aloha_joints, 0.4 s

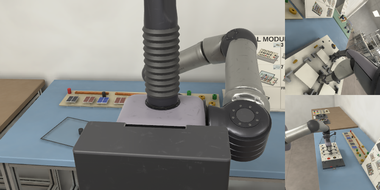R joints 112 7 58 92 103 97 -16, 454 -24 90, -1 0 -100, 1 -100 0, 69, tips 13 -2 105, 20 80 106, 5 80 105, -8 36 46. Torso joints 792. Base. Camera -544 -68 694, 88 16 -45, 15 -99 -5
[1.950, 0.126, 1.004, 1.603, 1.797, 1.700, -0.284, 0.86, 0.013, -0.002, 0.105, 0.020, 0.080, 0.106, 0.005, 0.080, 0.105, -0.008, 0.036, 0.046, 0.792, 0.000, 0.000, 0.000]

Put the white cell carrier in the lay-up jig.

[1.923, 0.129, 0.983, 1.566, 1.770, 1.677, -0.315, 0.67, 0.013, 0.017, 0.106, 0.019, 0.070, 0.107, 0.005, 0.070, 0.104, -0.008, 0.036, 0.046, 0.792, 0.000, 0.000, 0.000]
